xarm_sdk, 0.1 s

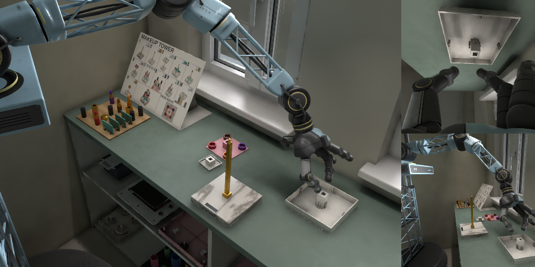R 903 -326 126, 20 -46 -86, 93 37 2, 40, tips 0 -33 176, 30 117 163, 0 30 178, -30 125 157. Base. Camera 165 -1034 1009, 33 73 -59, 91 -41 0
arm.set_servo_cartesian([902.5, -325.7, 126.0, 178.7, 30.3, 110.8])
arm.set_gripper_position(222)
arm.move_thumb(0.0, -33.1, 175.8)
arm.move_index(30.3, 117.5, 163.2)
arm.move_middle(0.0, 29.9, 177.8)
arm.move_ring(-30.3, 124.9, 156.7)
base.move(0.0, 0.0, 0.0)

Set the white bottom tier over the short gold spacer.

arm.set_servo_cartesian([920.5, -320.6, 103.8, 177.9, 30.6, 110.8])
arm.set_gripper_position(219)
arm.move_thumb(0.0, -32.7, 175.7)
arm.move_index(30.3, 124.4, 156.5)
arm.move_middle(0.0, 30.7, 177.7)
arm.move_ring(-30.3, 124.3, 156.4)
